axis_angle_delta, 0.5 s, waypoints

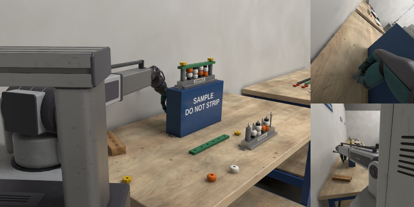R 863 -298 71, 0 0 -100, 53 -85 0, 15, tips 15 32 122, 21 61 123, 4 63 123, -13 58 120, -28 59 108. Base. Camera -631 -323 526, 96 6 -27, 7 -100 0

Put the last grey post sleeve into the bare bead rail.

position: -4.3 4.7 8.0; rotation: -0.02 0.00 1.00 15.8; gripper: 0.0; thumb: 0.0 0.9 -0.3; index: -0.1 -0.4 -0.1; middle: 0.0 -0.5 -0.2; ring: 0.0 0.0 0.0; little: 0.0 0.0 0.0
base: 0.0 0.0 0.0
